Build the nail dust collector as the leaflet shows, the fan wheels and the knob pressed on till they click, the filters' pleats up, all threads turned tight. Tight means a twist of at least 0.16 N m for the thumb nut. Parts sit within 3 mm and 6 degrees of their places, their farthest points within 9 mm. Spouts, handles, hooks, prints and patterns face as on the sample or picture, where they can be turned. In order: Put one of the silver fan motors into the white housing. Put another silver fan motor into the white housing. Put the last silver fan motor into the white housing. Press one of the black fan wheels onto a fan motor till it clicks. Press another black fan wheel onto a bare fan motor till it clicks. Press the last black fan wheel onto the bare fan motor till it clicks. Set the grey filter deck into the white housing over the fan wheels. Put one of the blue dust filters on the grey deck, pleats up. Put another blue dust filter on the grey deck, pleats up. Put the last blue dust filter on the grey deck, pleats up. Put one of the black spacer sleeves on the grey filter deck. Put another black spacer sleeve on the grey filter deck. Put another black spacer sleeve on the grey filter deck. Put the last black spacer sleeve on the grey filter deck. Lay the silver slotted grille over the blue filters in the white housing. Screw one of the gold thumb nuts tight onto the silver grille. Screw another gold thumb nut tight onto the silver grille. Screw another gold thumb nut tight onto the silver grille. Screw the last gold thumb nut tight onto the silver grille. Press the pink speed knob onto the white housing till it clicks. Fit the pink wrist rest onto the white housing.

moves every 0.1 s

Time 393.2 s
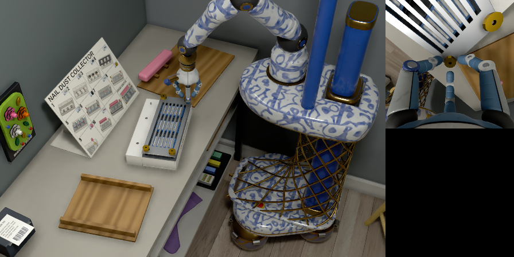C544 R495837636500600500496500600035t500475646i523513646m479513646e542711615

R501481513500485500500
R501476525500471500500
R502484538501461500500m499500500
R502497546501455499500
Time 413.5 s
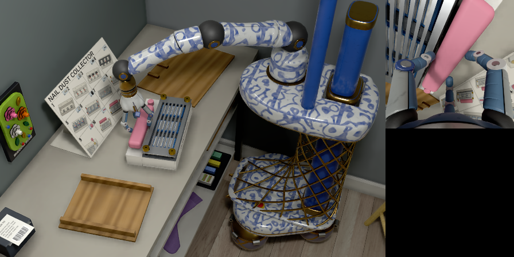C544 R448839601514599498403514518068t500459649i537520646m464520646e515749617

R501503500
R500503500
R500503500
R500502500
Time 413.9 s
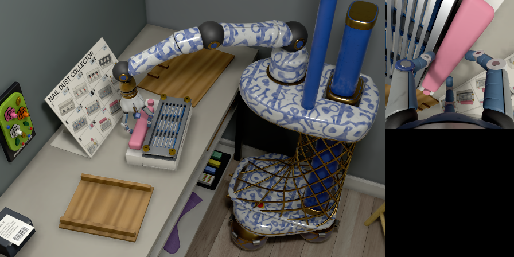C544 R449840601514599498403514518068t500459649i537520646m464520646e515749617

hold
hold
R501503500
R501505500
R501507500
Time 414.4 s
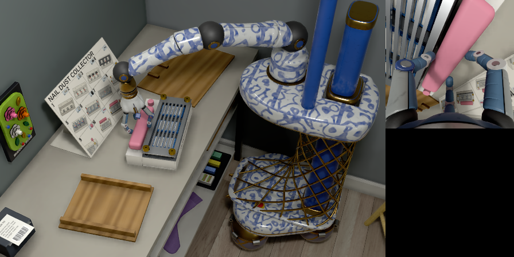C544 R449841601514599498403514518067t500459649i537520646m464520646e515750617

R500509500
R501509500
R501509500
R501508500
R501505500
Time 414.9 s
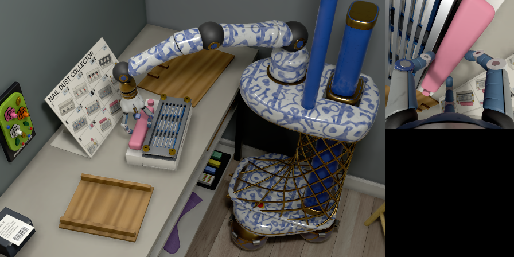C544 R448841601514599498403514518067t500459649i537519646m464520646e514750617

R501503500
R501501500
R501501500
hold
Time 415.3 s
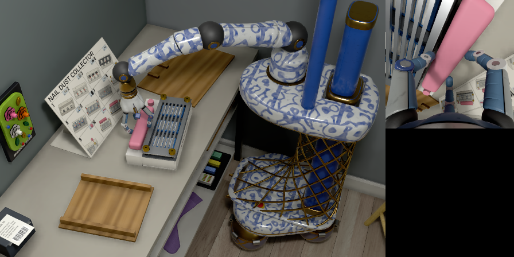C544 R448840601514599498403514518067t500459649i537519646m464520646e515750617

R501501500
hold
Rt500491499i509505500m492505500
Rt500485500m490505501
Rt500483500i510505500
Rt500486499i510506500m490505500
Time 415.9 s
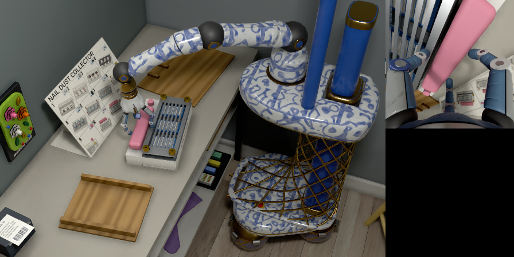C544 R449841601514599498403514518088t500446649i545524646m456524647e515750617

R500500500t500497498i504503500m495504499
Rt500503498i500502500m498502499
Rt500506499m501501500
hold
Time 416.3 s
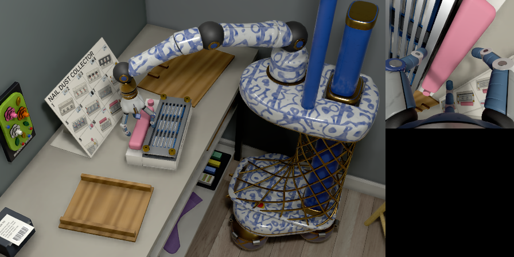C544 R449841601514599498403514518094t500445647i548527646m452527646e515750617

Rt500503500
hold
hold
R500488500
R501476501
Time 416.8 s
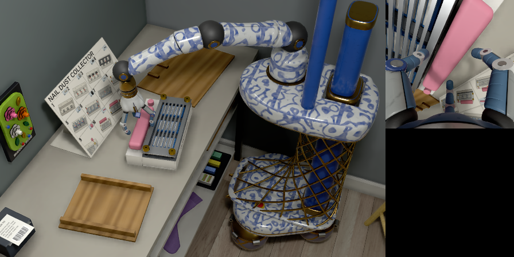C544 R449838601514599498403514518093t500447647i548527646m453528647e515749617

R507467502
R513465504
R517464505
R519467506
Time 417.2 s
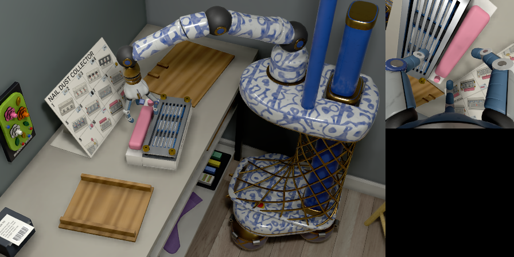C544 R453825602514599498403514518093t500447647i548527646m453528647e520735617

R518472506
R515478505
R512483504
R509488503
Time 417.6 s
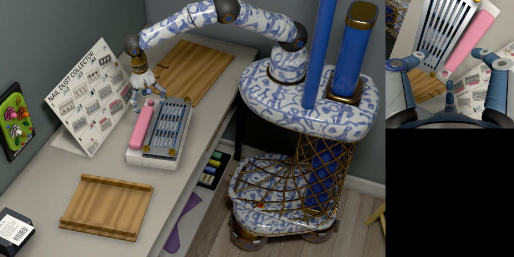C544 R460814605514599498403514518093t500447647i548527646m453528647e527724618

R505493502
hold
hold
hold
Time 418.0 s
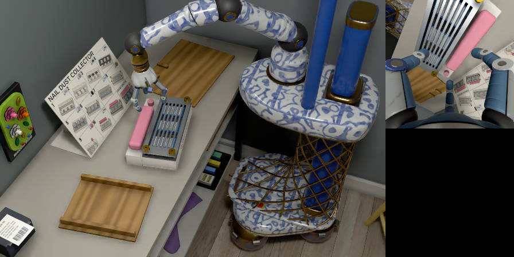C544 R461813605514599498403514518093t500447647i548527646m453528647e528723618

hold
hold
hold
hold
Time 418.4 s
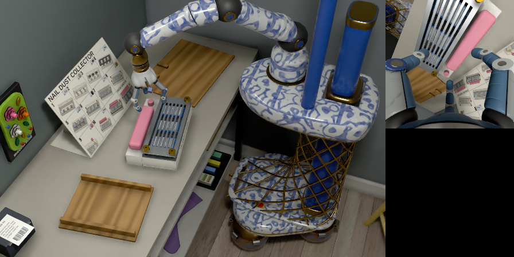C544 R461813605514599498403514518093t500447647i548527646m453528647e528723618

done
